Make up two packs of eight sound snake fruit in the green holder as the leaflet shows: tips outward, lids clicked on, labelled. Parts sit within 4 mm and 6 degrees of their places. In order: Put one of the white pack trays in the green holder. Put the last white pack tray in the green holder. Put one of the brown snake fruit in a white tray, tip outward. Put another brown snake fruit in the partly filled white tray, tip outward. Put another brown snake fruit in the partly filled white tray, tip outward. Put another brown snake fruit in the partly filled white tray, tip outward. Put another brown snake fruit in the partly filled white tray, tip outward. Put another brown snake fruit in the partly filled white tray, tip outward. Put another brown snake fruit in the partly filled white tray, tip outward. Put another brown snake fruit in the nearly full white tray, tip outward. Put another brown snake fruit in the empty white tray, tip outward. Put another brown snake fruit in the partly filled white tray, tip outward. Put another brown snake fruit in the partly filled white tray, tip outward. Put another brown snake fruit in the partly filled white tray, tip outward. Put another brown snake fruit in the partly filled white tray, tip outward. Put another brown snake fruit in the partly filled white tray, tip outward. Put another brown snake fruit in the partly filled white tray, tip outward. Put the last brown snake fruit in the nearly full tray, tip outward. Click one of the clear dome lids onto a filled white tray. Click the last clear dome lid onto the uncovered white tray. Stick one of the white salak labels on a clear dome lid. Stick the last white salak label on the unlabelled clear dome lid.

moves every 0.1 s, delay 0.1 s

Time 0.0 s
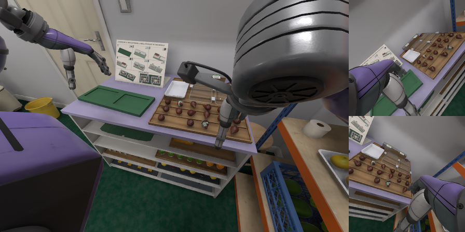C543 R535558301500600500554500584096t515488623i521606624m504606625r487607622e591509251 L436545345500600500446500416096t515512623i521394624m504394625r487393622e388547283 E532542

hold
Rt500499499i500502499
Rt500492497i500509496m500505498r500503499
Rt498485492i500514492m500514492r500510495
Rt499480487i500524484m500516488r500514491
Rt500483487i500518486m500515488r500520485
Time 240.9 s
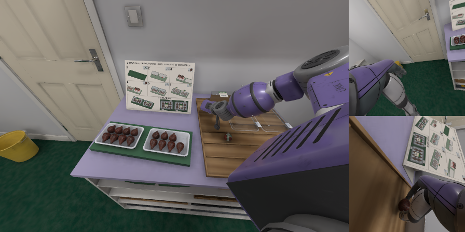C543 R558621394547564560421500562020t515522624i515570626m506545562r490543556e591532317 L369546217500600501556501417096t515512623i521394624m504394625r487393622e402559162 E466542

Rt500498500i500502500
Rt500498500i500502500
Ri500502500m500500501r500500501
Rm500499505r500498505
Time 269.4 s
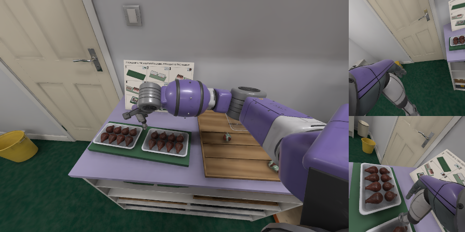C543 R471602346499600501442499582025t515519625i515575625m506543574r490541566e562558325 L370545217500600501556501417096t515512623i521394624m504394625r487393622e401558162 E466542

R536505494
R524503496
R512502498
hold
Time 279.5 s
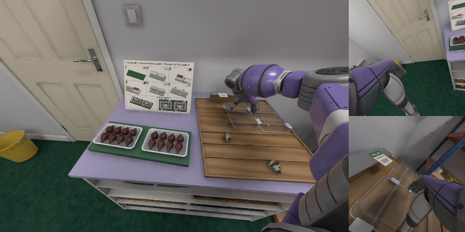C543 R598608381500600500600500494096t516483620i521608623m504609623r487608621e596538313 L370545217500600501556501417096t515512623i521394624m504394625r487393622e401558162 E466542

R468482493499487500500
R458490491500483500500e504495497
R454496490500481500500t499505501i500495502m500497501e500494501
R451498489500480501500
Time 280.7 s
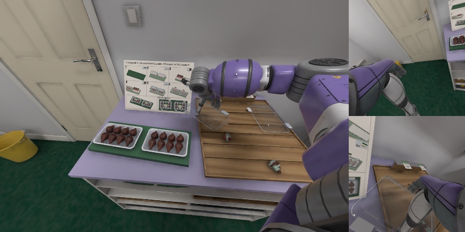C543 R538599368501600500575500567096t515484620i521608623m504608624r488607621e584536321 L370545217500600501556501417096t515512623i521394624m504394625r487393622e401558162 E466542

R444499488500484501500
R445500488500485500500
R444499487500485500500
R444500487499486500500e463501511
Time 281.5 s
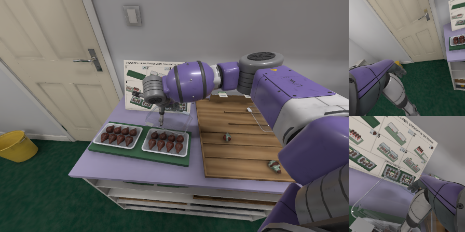C543 R490599357500600500540500592096t515484620i521608623m504607624r487606622e551537330 L370545217500600500556500417096t515512623i521394624m504394625r487393622e401558162 E466542

R444501488500490501500e454503499
R443501487500491500500e451501496
R445501487500492500500e452501493
R445503487500493501500e452503490
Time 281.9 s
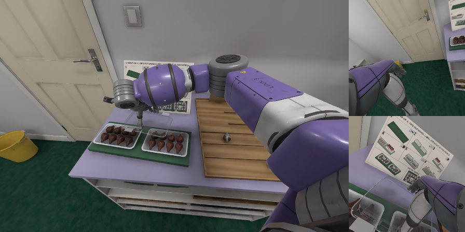C543 R466600352501600499527500596096t515484620i521607624m504606625r487606622e531538329 L369545217500600501556501417096t515512623i521394624m504394625r487393622e401559162 E466542

R445502488501495501500e452504486
R444502488501495501500e449504481
R453502489
R464502491500498501500
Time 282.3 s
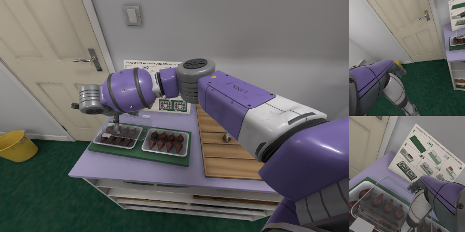C543 R442601347500600500519500598096t515484620i521607624m504606625r487606622e510540322 L369545217500600501556501417096t515512623i521394624m504394625r487393622e401559162 E466542

R479502495
R490500499
hold
hold
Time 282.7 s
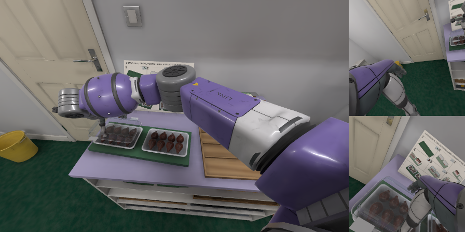C543 R434602346500600499518501598096t515484620i521607624m504606625r487606622e505541319 L369545217500600501556501417096t515512623i521394624m504394625r487393622e401559162 E466542

hold
hold
R500510500
R500520501
R500523501
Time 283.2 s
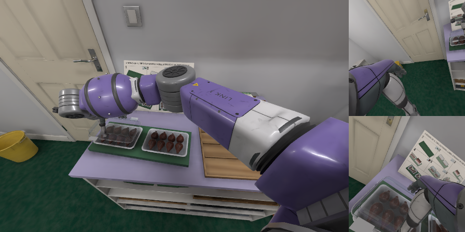C543 R434605346500600500518501598096t515484620i521607624m504606625r487606622e505543318 L369545217500600501556501417096t515512623i521394624m504394625r487393622e401559162 E466542

R500520501
R500517500
R500513500
R500511500
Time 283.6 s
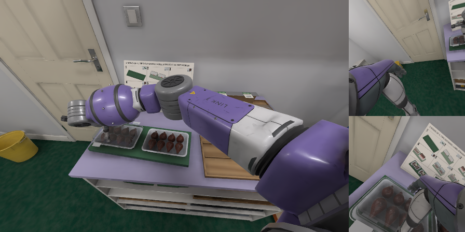C543 R434612346500600500518500598096t515483620i521608624m504607625r487606622e504548317 L369545217500600501556501417096t515512623i521394624m504394625r487393622e401559162 E466542

R500510500e498502499
R501513500
R500514499t501505502i500495502m500498500r500497501
R500517499
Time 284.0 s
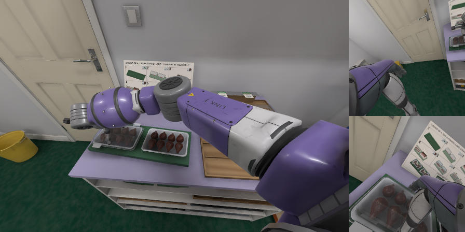C543 R434614347499600500518500598096t514481619i520610623m504608624r487608621e503548317 L369545217500600501556501417096t515512623i521394624m504394625r487393622e401558162 E466542

R501519499t501509503i501492503r500498501
R501518498
hold
hold
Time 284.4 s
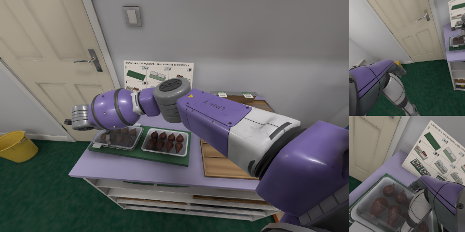C542 R434615347499600501518500598096t514479619i520613621m504611623r487610621e503548317 L369545217500600501556501417096t515512623i521394624m504394625r487393622e401559162 E466542

R501511499
R501505499
R500500499
R500496499
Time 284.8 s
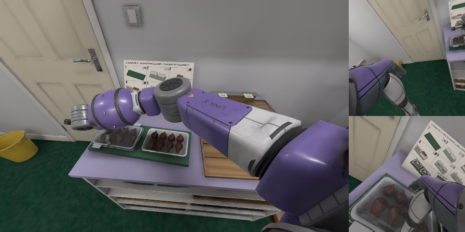C543 R434615346499600500518500598096t515478618i521613621m504611623r487610621e504548317 L370545217500600501556501417096t515512623i521394624m504394625r487393622e401558162 E466542

R500496499
R500497500
hold
Rt498511503i500491503
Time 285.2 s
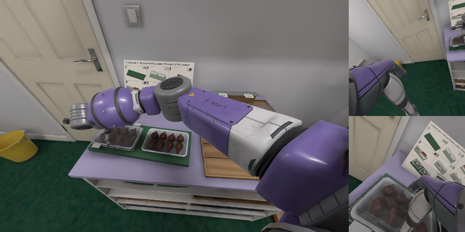C543 R434614346499600500518500598096t516478618i521612622m504611624r487610621e504547317 L370545217500600501556501417096t515512623i521394624m504394625r487393622e401558162 E466542

hold
hold
hold
Rt496510503r501495501
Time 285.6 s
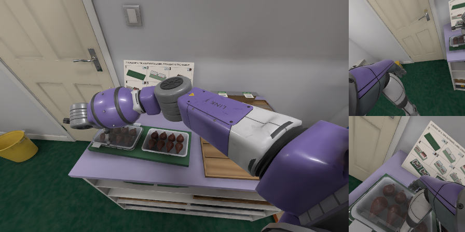C543 R435614346500600500518500598096t516479619i521611622m504611623r487611621e504547317 L370545217500600501556501417096t515512623i521394624m504394625r487393622e401558162 E466542

hold
R500500499
R500501498
R500502498
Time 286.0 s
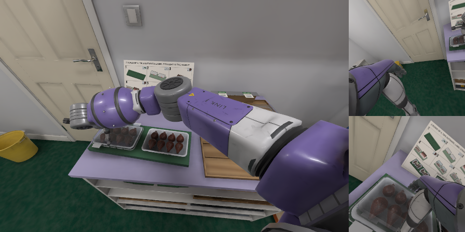C543 R434614346499600500518500598096t515479619i521611622m504611623r488611621e504548317 L370545217500600501556501417096t515512623i521394624m504394625r487393622e401558162 E466542

R500503499
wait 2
Rt498509503i500493503m500495501
Rt499504501i500497501m500498500r500498501
Rt500499500i500500499m500501500r500501500
Rt500499499i500501499m500501499r500501499
